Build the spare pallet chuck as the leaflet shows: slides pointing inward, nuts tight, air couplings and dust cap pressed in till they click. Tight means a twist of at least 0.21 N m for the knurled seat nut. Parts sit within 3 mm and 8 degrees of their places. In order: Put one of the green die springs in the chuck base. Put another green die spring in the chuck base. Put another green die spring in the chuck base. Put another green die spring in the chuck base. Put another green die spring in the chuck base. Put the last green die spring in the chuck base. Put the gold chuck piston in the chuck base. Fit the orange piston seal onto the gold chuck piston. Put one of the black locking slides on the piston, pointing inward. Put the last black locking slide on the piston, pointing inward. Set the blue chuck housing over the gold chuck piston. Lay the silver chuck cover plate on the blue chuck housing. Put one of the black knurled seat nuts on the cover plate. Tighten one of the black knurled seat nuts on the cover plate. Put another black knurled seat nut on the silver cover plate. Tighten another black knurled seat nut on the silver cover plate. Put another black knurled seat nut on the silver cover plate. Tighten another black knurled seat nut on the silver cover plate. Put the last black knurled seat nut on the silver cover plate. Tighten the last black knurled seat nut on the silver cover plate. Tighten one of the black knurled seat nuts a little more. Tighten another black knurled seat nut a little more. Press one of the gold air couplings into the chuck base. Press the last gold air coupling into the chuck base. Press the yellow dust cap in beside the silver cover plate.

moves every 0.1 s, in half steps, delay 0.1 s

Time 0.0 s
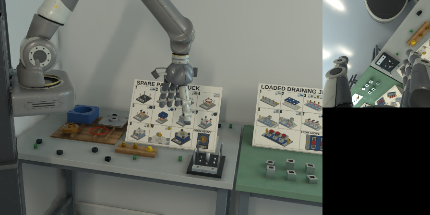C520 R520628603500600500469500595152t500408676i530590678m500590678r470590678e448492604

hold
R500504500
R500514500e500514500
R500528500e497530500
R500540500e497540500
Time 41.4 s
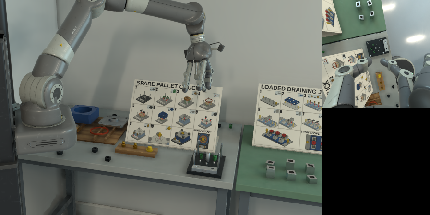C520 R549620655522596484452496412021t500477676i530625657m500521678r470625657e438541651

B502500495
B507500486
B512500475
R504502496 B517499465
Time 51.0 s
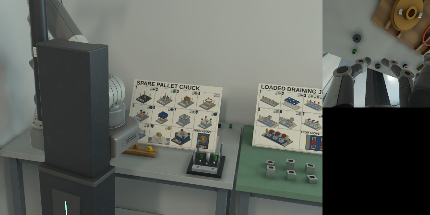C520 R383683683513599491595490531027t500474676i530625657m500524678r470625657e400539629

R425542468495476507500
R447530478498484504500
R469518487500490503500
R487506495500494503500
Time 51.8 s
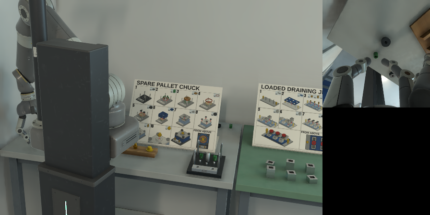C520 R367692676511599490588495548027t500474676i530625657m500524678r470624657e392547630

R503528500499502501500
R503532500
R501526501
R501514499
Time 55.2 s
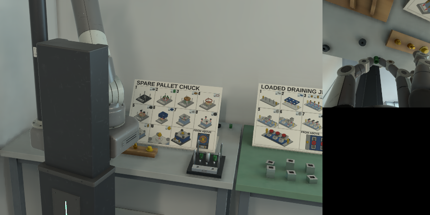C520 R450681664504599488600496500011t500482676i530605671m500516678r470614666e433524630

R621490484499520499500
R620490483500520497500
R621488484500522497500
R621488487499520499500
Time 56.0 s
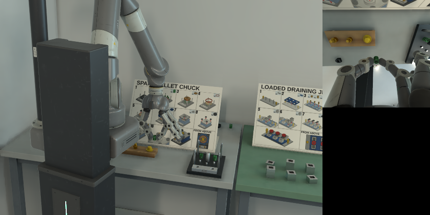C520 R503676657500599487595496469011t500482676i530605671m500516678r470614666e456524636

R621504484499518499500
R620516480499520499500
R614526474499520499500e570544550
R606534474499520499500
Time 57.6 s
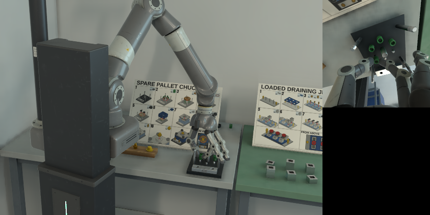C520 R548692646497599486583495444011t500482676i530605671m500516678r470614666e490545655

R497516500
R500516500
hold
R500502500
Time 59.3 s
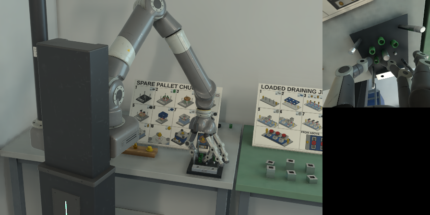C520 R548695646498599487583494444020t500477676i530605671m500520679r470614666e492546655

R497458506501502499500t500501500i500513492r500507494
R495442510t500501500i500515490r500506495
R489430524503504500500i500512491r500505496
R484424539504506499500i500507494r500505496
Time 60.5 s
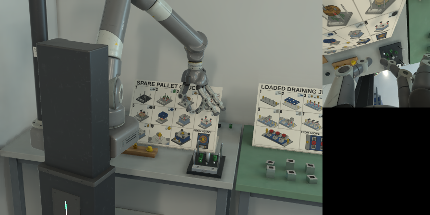C520 R540650679503600499586497448020t500477676i530623658m500520679r470621660e466526640

R486426597507484499500r500501499
R485432600507482499500r500501499
R488442603506480497500
R488454608507478496500
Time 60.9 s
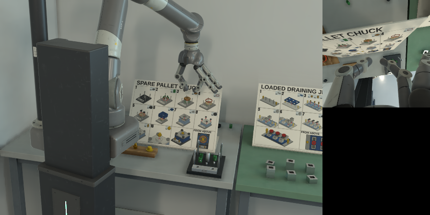C520 R538634700504600504591498459020t500477676i530623659m500520679r470623658e464526640

R489474613507474496500
R488494614507474496500
R488526608507478496500
R487556601509482495500
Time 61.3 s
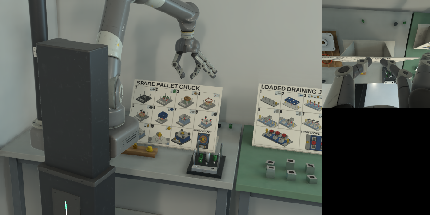C520 R535627722505599509597497475020t500477676i530623659m500520679r470623658e465532650

R485580587510488496500
R484594574510494496500
R484604563510498496500
R483608556509502498500
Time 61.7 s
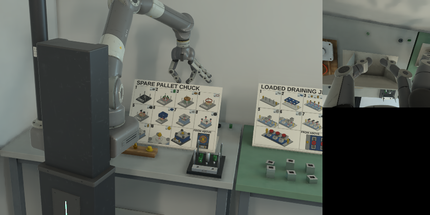C520 R532643744507599514599495486020t500477676i530623659m500520679r470623658e468544662

R485610552510504499500e496558547
R485610549511506498500e494560544
R484612547510506496500
R482610546509506498500
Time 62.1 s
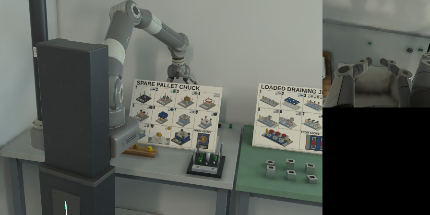C520 R529666757509598520599495484020t500477676i530623659m500520679r470623658e468557673

R485600540507508499500
R489584532506506500500
R490560522506504500500
R495536513
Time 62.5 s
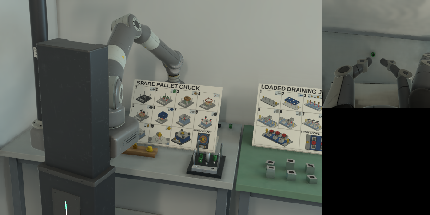C520 R525688766510597523598495480020t500477676i530623659m500520679r470623658e468572681

R498516504
hold
hold
hold
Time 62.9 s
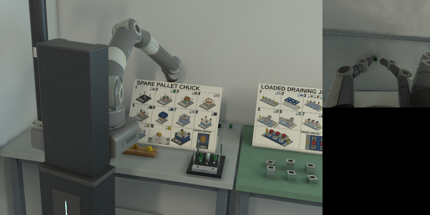C520 R525692768510597524598495478020t500477676i530623659m500520679r470623658e469575682

R500514500t500496500m500504499
R500528500500502500500
R500532500t500497500m500504500
R500526500
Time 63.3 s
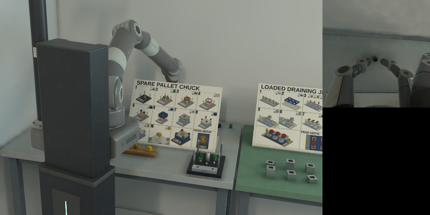C520 R525694768510596524597495478023t500476676i530623659m500522678r470623658e469577683

R500514500
hold
hold
Rt500504500i500502498m500495500
Rt500505500
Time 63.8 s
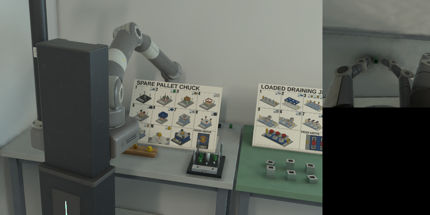C520 R525699768510596524597495478028t500474676i530623659m500525678r470623658e469579683

Rm500494500
Rt500505500m500494500
Rt500505500m500495500
Rt500505500m500494500
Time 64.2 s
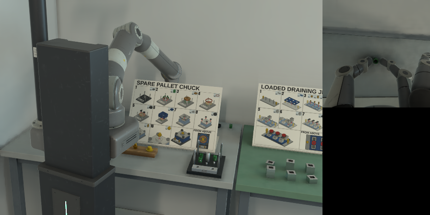C520 R525699768510596524597495478017t500478676i530622660m500519678r470623658e469579683

Rt500505500m500494500
Rt500501499m500496498r500501499
R500500500t500503499i500499500m500493497r500498502
R500488500t500503498i500496503r500495504
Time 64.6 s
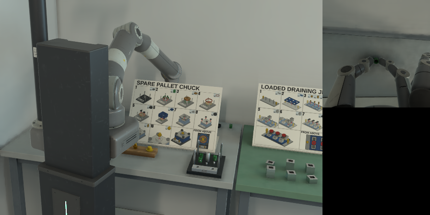C520 R525699768510596524597495478011t500481676i530622660m500516679r470623658e469579683

R501470499t500506498i500495504m500492497r500494505
R508440488500496500500i500498502r500495504
R514418477500494500500t500504499m500494498
R520398466499492501500
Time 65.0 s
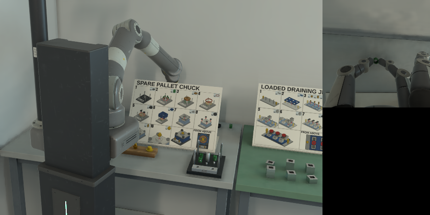C520 R525692767510596524598495479011t500481676i530613667m500515678r470615665e469574681

R523388457499490501500i500502498
R526386452499488501500
R526388449497488500500t500505499i500500499m500493498
R525390445497488500500i500496503
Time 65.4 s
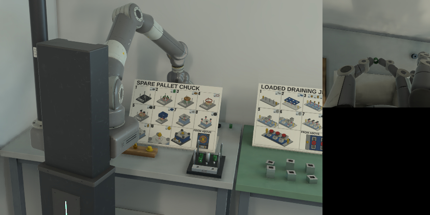C520 R530669758508596526599495486011t500481676i530615665m500515678r470613667e470556672

R525392439497488500500i500493505r500501499
R527396432499490501500t500505498i500492505m500492497
R529400425497490503500i500496503
R528410415496490501500i500497502
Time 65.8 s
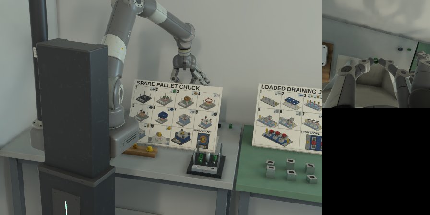C520 R535645745507596526600495494011t500481676i530610669m500515679r470611668e471540658

R527420405497490500500
R525440394499490501500
R527464384497490503500
R525498379497490503500
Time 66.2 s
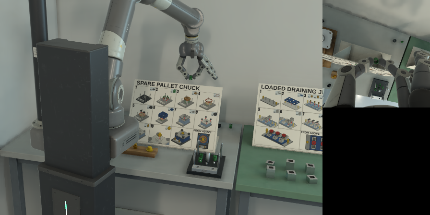C520 R541628724505596526600494502010t500482676i530607670m500515679r470610669e471528641

R524526381499490501500
R521548386499490501500
R519562390499490501500
R519572396497490500500
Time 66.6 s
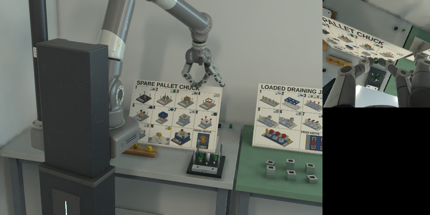C520 R545632698502596526599495510010t500482676i530607670m500515679r470610669e473522627

R517576397499490499500
R517578400500490500500e527504497
R517578400500490500500
R519578402499488499500
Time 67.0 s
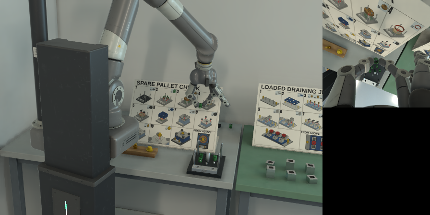C520 R549649676500596526598495518010t500482676i530607670m500515679r470610669e478522624

R519580402499488499500
R517580403500488500500
R516580404500490500500
R515576419500492500500
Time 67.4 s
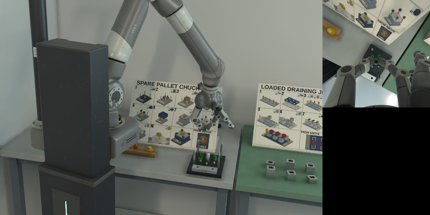C520 R552666654498596526596495527010t500482676i530607670m500515679r470610669e490525624

R511570435500492500500
R506552462
R501534483
R500516494
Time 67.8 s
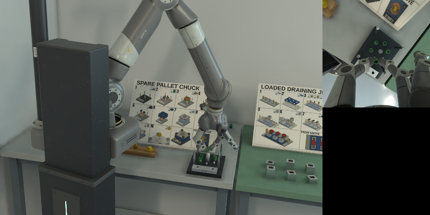C520 R555681640496596526595495532010t500482676i530607670m500515679r470610669e504532622

R500504500t500503499i500500499m500494498
Ri500501499r500505496
Ri500503498
R499502501r500506496
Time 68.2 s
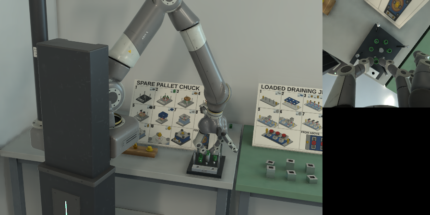C520 R555684639496596526595495532011t500481676i530607670m500515679r470610669e505533622

R499508501499498501500
R499516501497498503500
R500526503
R500532503
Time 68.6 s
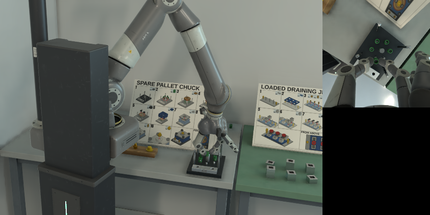C520 R554685639495597525594496533011t500481676i530609669m500515679r470615665e506534623

R500534500
R500532500
R500524500
R500516500500500500500
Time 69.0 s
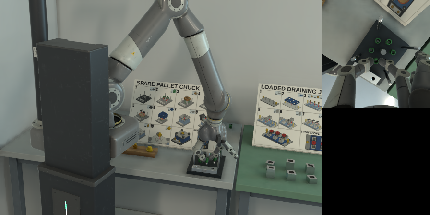C520 R555693640495597525594497533011t500481676i530609669m500515679r470616664e512539624

hold
hold
hold
hold
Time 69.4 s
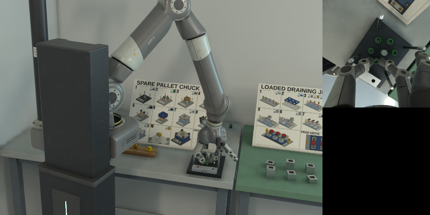C520 R555695640495597525594497533011t500481676i530609669m500515679r470616664e513540625

Rt500502499m500497499
Rt500500501m500499500
Rt500498500m500502500
Rt500497500m500503500
Rt500496500m500504500
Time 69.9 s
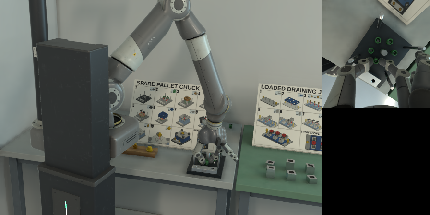C520 R555695640495597525594497533013t500480677i530609669m500516679r470616664e513540625

Rt500496500i500504497m500505500r500502498
Rt500498500i500509493r500505495
Ri500512491m500502499r500507494
Ri500510492r500507494
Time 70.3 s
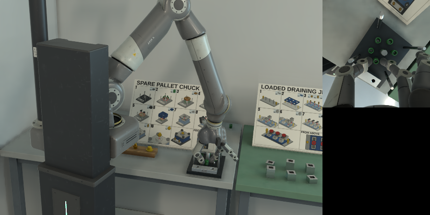C520 R555695640495597525594497533021t500477676i530613666m500521679r470617663e513540625

Ri500507494
R500496500i500504497
R499486501i500503498
R499478501r500501499
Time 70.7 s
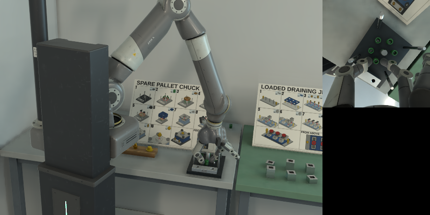C520 R555694640495597525594497533021t500477676i530623658m500521678r470624658e513540625

R500472500
R500470500
R500470500
R500468500
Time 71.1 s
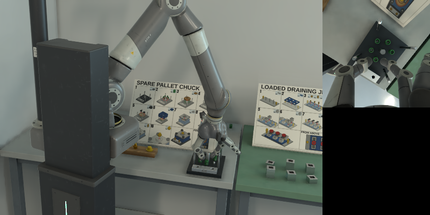C520 R554689640495597525594496533021t500477676i530625657m500521678r470624657e509536624

R500466500
R500456500
R501438501
R503414500
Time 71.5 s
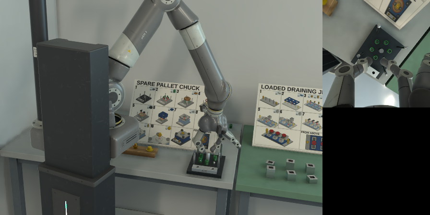C520 R554681640495597525594496533021t500477676i530625657m500521678r470625657e503532622

R501392501
R500382500
R500380500
R500380500
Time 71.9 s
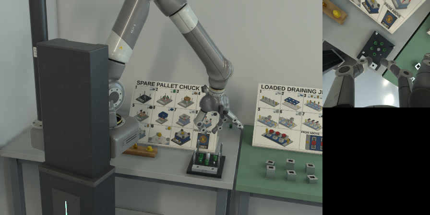C520 R555662640496597525594496533022t500477676i530625657m500521678r470625657e488522615

R500378500
R499386501
R500400500
R501424501
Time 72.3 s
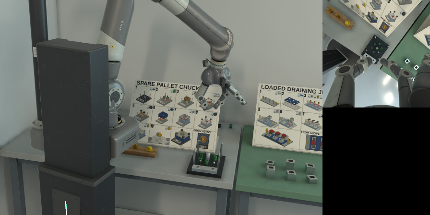C520 R554632640496597525594496533022t500477676i530625657m500521678r470625657e474516604

R501450501
R501474501
R501490501
R500498500
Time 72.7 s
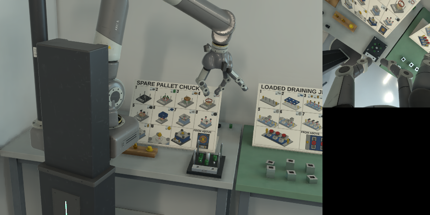C520 R554620640495597525594496533022t500477676i530625657m500521678r470625657e469515600

hold
hold
B502500504
B508500515
B516500531
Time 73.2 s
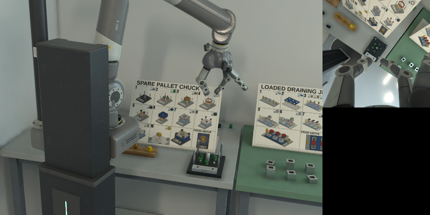C520 R554620640495597525594496533022t500477676i530625657m500521678r470625657e469515601

R500502506 B524501545
B530502557
R498500504 B535502564
B537502567
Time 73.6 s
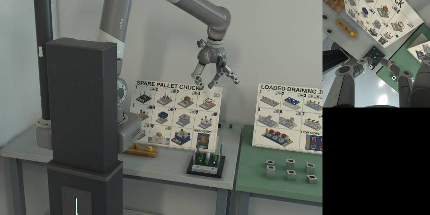C520 R549620663492597524589497545022t500477676i530625657m500521678r470625657e470515612

B536502568
B534502565
B530502555
B524501544
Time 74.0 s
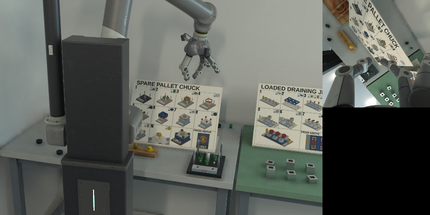C520 R536620696487597522578497562022t500477676i530625657m500521678r470625657e469515631

B516501529
R502498496 B507500514
R503498494
hold
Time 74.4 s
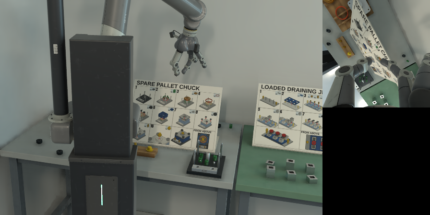C520 R527620711485597520572497570022t500477676i530625657m500521678r470625657e467515639

hold
hold
R510502508501492499500t500497499m500503500
R522504518503480494500
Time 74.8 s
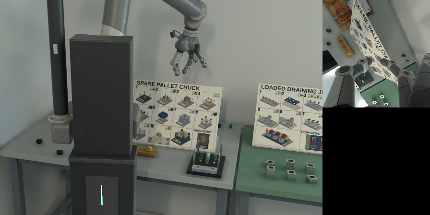C520 R528620711485597520572497569022t500477676i530625657m500521678r470625657e467515639

R538508536506464489500
R554512551508450485500t500498500
R565518560511440482500
R571524563511434479500
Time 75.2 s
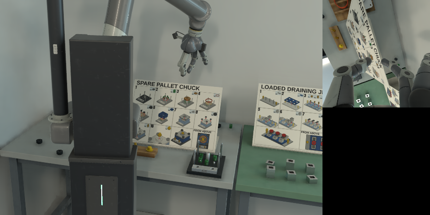C520 R536621718487597520551489585027t500474676i530625657m500524678r470625657e471517649

R571530560510432478500
R568534557510434478500
R567542553511436479500
R564548547510438478500
